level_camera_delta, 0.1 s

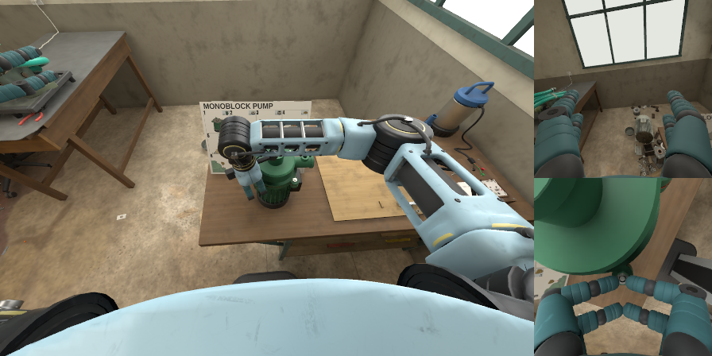R -45 479 277, 8 99 9, 40 5 -92, 6, tips 19 -12 109, 19 11 109, -19 7 107, -19 -8 107. L -455 147 321, -12 7 99, 98 14 11, 112, tips 19 66 131, 19 -66 131, -19 -66 131, -19 66 131. Base. Camera 674, 0 84 54, 100 0 0

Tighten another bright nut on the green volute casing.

R506501492496441494503t500500500i500502500m500502500r500499499 L500500500i500500500m500500500 B500500500
